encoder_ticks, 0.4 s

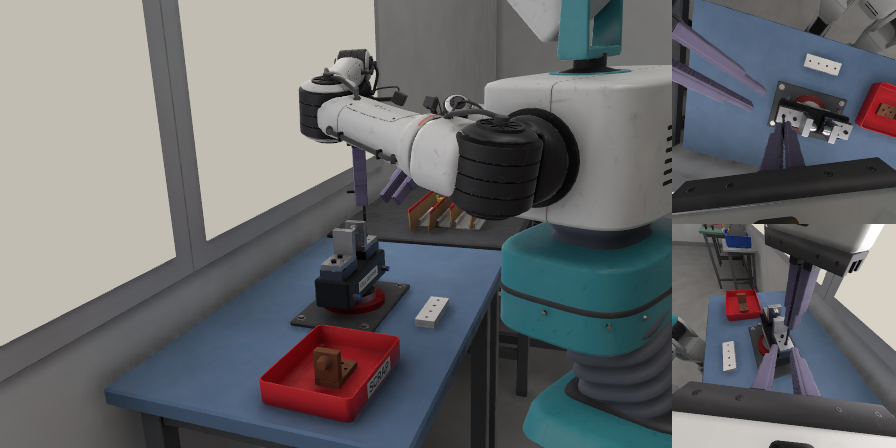R joints 67 44 -56 82 -63 74 -59, 531 -99 1050, 0 82 -58, 100 -1 0, 24. L joints 99 -2 -85 52 -85 99 -77, 541 -19 1058, -1 -1 -100, -75 66 0, 4. Torso joints 392. Base. Camera -344 812 1355, 73 -63 -27, -66 -75 -6
2809,2549,1405,2986,1334,2891,1375,24,3177,2029,1078,2641,1082,3175,1172,4,392,0,0,2048

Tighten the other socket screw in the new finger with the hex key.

2809,2549,1405,2985,1334,2891,1374,24,3173,2010,1085,2613,1069,3183,538,0,392,0,0,2048
